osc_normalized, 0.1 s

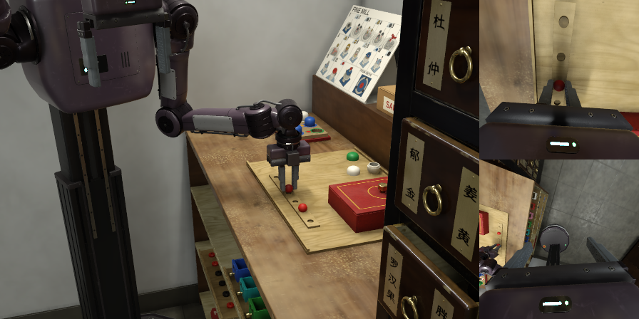R 523 -126 1341, 0 0 -100, 0 -100 0, 110. L 317 403 896, 0 0 -100, 41 91 0, 23. Base. Camera 1257 -474 1521, -73 56 -39, 61 79 -4

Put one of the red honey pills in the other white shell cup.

[0.000, 0.000, 0.000, 0.000, 0.000, 0.000, -1.00, 0.006, 0.019, 0.030, 0.000, 0.000, 0.000, 0.61, 0.000, 0.000, 0.000]
